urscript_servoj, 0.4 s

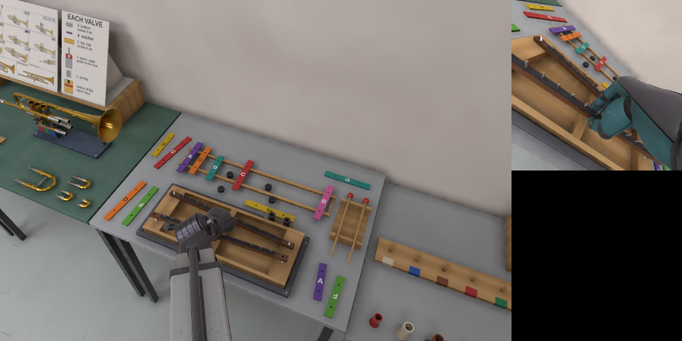R joints -55 71 32 -29 -42 50, 427 457 78, 0 1 -100, 93 38 1, 10, tips 14 33 122, 23 59 122, 5 59 123, -8 29 64, -17 31 56. Torso joints 701. Base. Camera 111 7 1000, 47 44 -76, 69 -73 1
servoj([-0.9570, 1.2458, 0.032, -0.5017, -0.7327, 0.8656])
rq_move(226)
set_thumb([0.014, 0.033, 0.122])
set_index([0.023, 0.059, 0.122])
set_middle([0.005, 0.059, 0.123])
set_ring([-0.008, 0.029, 0.064])
set_little([-0.017, 0.031, 0.056])
set_torso([0.701])
set_base([0.000, 0.000, 0.0000])

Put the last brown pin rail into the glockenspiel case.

servoj([-0.9583, 1.2420, 0.033, -0.5047, -0.7284, 0.8714])
rq_move(255)
set_thumb([0.017, 0.056, 0.112])
set_index([0.022, 0.050, 0.120])
set_middle([0.006, 0.048, 0.118])
set_ring([-0.008, 0.029, 0.063])
set_little([-0.016, 0.031, 0.057])
